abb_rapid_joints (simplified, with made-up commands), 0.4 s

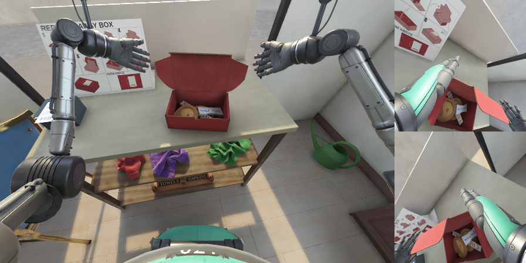R joints 48 45 -24 99 69 -61 94, 624 -167 1055, 25 92 -30, 78 -37 -50, 30, tips 56 104 74, 26 143 97, 4 154 102, -17 145 97, -40 123 85. L joints 49 19 -3 87 56 -81 74, 645 150 1055, 12 -95 -29, -81 -26 52, 30, tips 56 -104 75, 27 -144 97, 4 -153 102, -18 -145 97, -39 -120 88. Torso joints 242. Base. Head 0 45. Camera 134 0 1287, 62 0 -79, 0 -100 0
T_ROB_R: MoveAbsJ [48.2,44.8,-23.7,99.1,68.8,-61.5,94.2], v10, fine, tool0;
T_ROB_R: g_MoveTo 29.9;
T_ROB_R: Set_thumb [55.5,103.6,74.5];
T_ROB_R: Set_index [26.5,143.3,97.0];
T_ROB_R: Set_middle [3.8,153.7,101.9];
T_ROB_R: Set_ring [-17.5,144.9,97.1];
T_ROB_R: Set_little [-40.2,122.6,84.9];
T_ROB_L: MoveAbsJ [48.9,18.7,-3.3,87.3,55.9,-81.1,73.8], v10, fine, tool0;
T_ROB_L: g_MoveTo 30.1;
T_ROB_L: Set_thumb [56.4,-103.5,74.7];
T_ROB_L: Set_index [26.7,-143.7,96.9];
T_ROB_L: Set_middle [4.1,-153.4,102.0];
T_ROB_L: Set_ring [-17.6,-145.2,97.3];
T_ROB_L: Set_little [-39.4,-120.4,88.1];
Set_torso [242.1];
Set_base [0.0,0.0,0.0];
Set_head [0.1,44.7];

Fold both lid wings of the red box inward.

T_ROB_R: MoveAbsJ [50.4,39.6,-28.2,101.0,58.0,-61.6,104.3], v150, fine, tool0;
T_ROB_R: Set_thumb [55.5,103.5,74.5];
T_ROB_R: Set_index [26.5,143.4,96.9];
T_ROB_R: Set_ring [-17.5,144.8,97.2];
T_ROB_R: Set_little [-39.8,122.3,85.6];
T_ROB_L: MoveAbsJ [48.8,15.1,-7.1,88.4,51.0,-78.2,78.1], v150, fine, tool0;
T_ROB_L: Set_thumb [57.6,-103.4,74.7];
T_ROB_L: Set_index [26.4,-142.9,97.3];
T_ROB_L: Set_middle [4.1,-153.2,102.4];
T_ROB_L: Set_ring [-17.7,-144.5,98.0];
T_ROB_L: Set_little [-39.5,-122.8,84.9];
